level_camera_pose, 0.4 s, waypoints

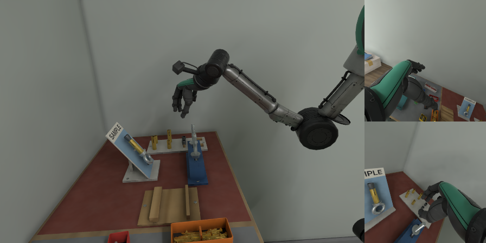R -21 211 717, -28 95 14, -39 -25 89, 28, tips 15 25 124, 24 68 125, 6 68 125, -10 40 66, -21 39 59. L 129 -171 147, -53 60 60, 78 8 62, 96, tips 15 12 123, 21 -106 124, 4 -106 125, -13 -107 122, -28 -104 102. Base. Camera 398, -2 33 94, 100 7 0
R495553429472595514461475589028t500500500i500500500m500500500r500500500l500500500 L532457287447560560578508562096t500500500i500500500m500500500r500500500l500500500 B500500500

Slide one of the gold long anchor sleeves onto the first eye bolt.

R486559452476596512446476580028l500500501
